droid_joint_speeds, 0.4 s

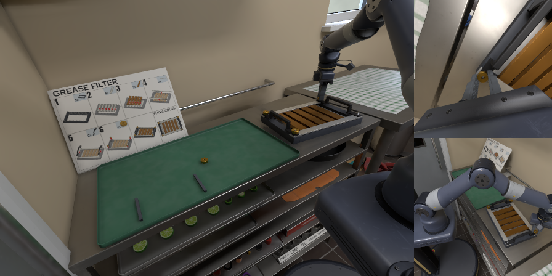R joints 18 62 47 0 71 100, 644 -187 55, -1 0 -100, -88 47 1, 24. Torso joints 532. Base. Camera -127 449 417, 85 -9 -52, -17 -98 -10

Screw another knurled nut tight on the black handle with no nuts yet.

[0.01, 0.00, 0.00, 0.02, 0.00, 0.99, 0.65, 0.000, 0.000, 0.000, 0.000]
